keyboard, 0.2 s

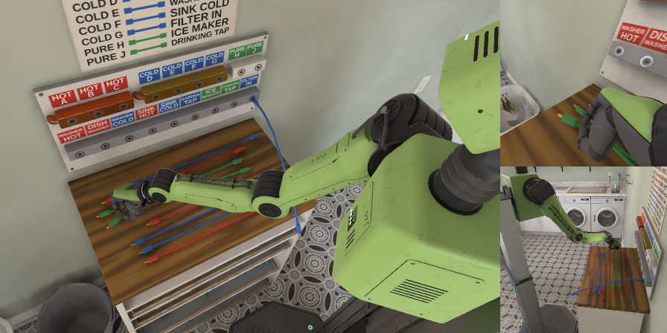R -237 1007 531, -18 95 -25, -81 0 59, 0, tips 17 36 107, 19 53 109, 7 45 63, -10 43 56. Base. Camera 1904, 10 80 59, 99 -13 0

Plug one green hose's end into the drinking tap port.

> r9 k1 e2
